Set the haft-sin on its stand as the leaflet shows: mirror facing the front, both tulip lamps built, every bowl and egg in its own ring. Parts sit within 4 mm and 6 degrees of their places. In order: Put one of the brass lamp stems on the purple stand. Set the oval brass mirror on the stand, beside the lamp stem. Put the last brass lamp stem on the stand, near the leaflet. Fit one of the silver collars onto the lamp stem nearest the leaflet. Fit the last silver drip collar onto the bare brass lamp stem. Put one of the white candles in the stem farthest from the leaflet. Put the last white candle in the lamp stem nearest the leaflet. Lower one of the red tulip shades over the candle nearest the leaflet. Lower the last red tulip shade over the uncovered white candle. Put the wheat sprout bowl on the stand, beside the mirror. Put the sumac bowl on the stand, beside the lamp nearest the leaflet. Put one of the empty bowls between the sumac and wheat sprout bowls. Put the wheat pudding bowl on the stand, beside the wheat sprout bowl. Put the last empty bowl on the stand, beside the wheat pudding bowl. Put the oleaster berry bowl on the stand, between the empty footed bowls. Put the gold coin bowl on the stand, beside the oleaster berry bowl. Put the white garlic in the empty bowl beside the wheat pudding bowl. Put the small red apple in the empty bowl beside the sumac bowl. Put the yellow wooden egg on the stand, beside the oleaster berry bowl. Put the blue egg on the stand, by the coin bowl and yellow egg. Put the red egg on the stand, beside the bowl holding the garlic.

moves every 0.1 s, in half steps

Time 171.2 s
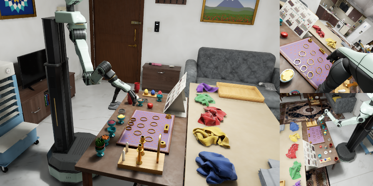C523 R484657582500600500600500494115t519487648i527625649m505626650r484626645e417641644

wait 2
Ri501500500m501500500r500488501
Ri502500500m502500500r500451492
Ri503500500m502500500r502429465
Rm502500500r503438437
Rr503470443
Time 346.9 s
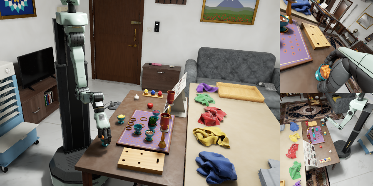C523 R458703542500600499537500407075t520509649i531603650m508603650r487548579e401671640

hold
R500500500
Rt500502500i500498500m500498500
Rt500505500i500495500m500495500
Ri500495500
Rt499505500i500495500m500495500
Rt499504500i500495500m500495500
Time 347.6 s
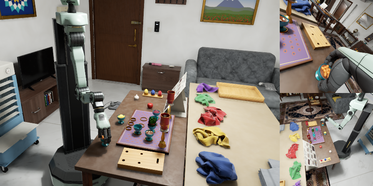C523 R458703543500600499537499407064t520514649i531597650m508598650r487548579e401671641

Rt500504500i500495500m500495500
Rt500504500i500495500m500495500
Rt500504500i500495500m500495500
Rt500499500i500495500m500495500
Rt500499500i499500500m500499500
Rt500506499i499498499m500498499r500500499
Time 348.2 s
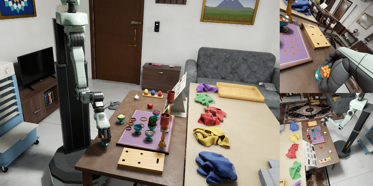C523 R458703542500600499537499407056t519516649i531591650m508591650r487548579e401671641

Rt501514499i499497500m500497499r500500497
Rt501518498i500493499m500494498r500500496
Rt501515498
Rt501516498i499490499m500491499r500500497
Rr500500497
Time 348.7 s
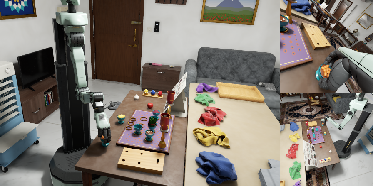C523 R458703542500600499537499407052t519519649i531591650m508591650r487549575e401671641

Rr500500497
R500498502m499492498r500501497
R503484506r500501497
R509466517
R522458544r500501497
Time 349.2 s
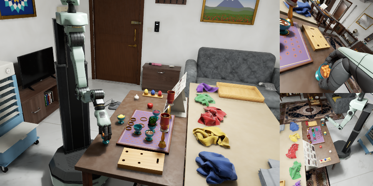C523 R459699545500600499537499407052t519519649i530590650m508590650r487550570e402671641

R535460574
R542468588
R548476593502500500500r500502499
R554482591
R560482588
